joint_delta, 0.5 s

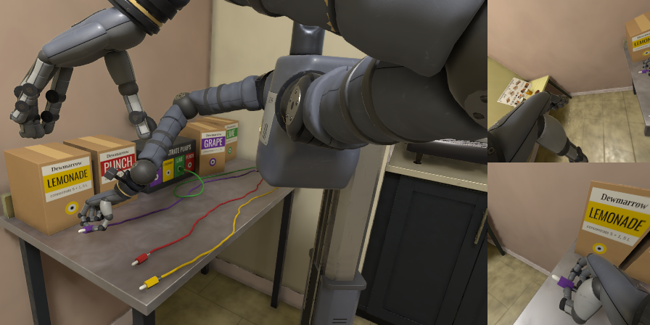R joints 75 32 -115 97 16 -54 141, 578 -84 54, 20 43 -88, 90 -43 -1, 5, tips 18 32 106, 18 60 108, 7 43 65, -10 41 57, -21 40 52. L joints 9 102 25 133 95 -80 49, 386 315 441, 0 0 -100, -100 0 0, 96, tips 15 12 123, 21 -106 124, 4 -106 125, -13 -107 122, -28 -104 102. Torso joints 869. Base. Camera 237 682 523, -10 -95 -30, -99 8 8

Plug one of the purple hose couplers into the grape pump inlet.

R559538559640622255584495t502520489i504480487m500502498r499501498l500501499 L500499499502498500502500t500500500 T501 B500500500
